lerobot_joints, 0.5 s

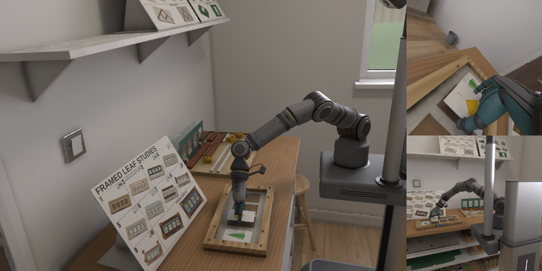R joints -55 53 -24 69 64 52 -88, 425 442 42, 0 0 -100, -6 100 0, 39, tips 12 3 104, 13 73 105, 5 37 60. Torso joints 558. Base. Camera 199 1364 702, 32 -88 -36, -95 -32 -7
{"j1.pos": -55.4, "j2.pos": 53.3, "j3.pos": -23.7, "j4.pos": 69.2, "j5.pos": 64.5, "j6.pos": 51.6, "j7.pos": -87.6, "grip.pos": 48, "thumb_x.pos": 12.5, "thumb_y.pos": 3.4, "thumb_z.pos": 104.1, "index_x.pos": 12.6, "index_y.pos": 73.2, "index_z.pos": 104.9, "middle_x.pos": 5.1, "middle_y.pos": 36.5, "middle_z.pos": 60.1, "t1.pos": 557.7, "forward.pos": 0.0, "left.pos": 0.0, "turn_left.pos": 0.0}

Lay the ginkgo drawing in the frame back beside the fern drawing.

{"j1.pos": -54.8, "j2.pos": 54.7, "j3.pos": -22.6, "j4.pos": 69.4, "j5.pos": 65.3, "j6.pos": 50.3, "j7.pos": -89.2, "grip.pos": 44, "thumb_x.pos": 12.6, "thumb_y.pos": 5.8, "thumb_z.pos": 104.2, "index_x.pos": 12.8, "index_y.pos": 70.8, "index_z.pos": 105.1, "middle_x.pos": 5.1, "middle_y.pos": 36.5, "middle_z.pos": 60.5, "t1.pos": 557.7, "forward.pos": 0.1, "left.pos": -0.2, "turn_left.pos": 0.0}
